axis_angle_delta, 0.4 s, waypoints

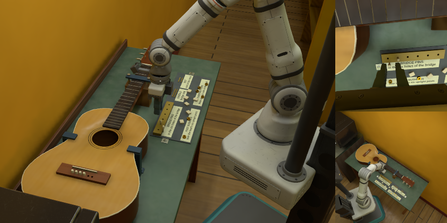R 397 252 96, 0 0 -100, 47 -88 0, 18. Base. Camera -342 1083 940, 51 -61 -61, -74 -67 5

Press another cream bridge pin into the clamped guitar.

position: 0.4 -2.1 -5.4; rotation: -0.91 -0.39 -0.10 0.3
base: 0.0 0.0 0.0
